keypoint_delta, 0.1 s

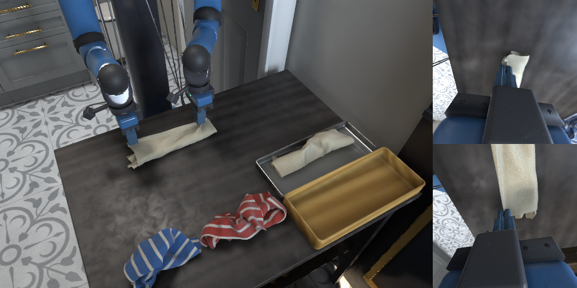R -255 742 658, 1 100 -2, 46 -2 -89, 2. L -56 750 751, 0 100 -2, 46 -2 -89, 3. Base. Camera 790, 0 76 65, 100 1 0

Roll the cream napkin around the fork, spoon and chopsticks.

R498511503497500508501501500 L499508504500501499496500507 B500500500
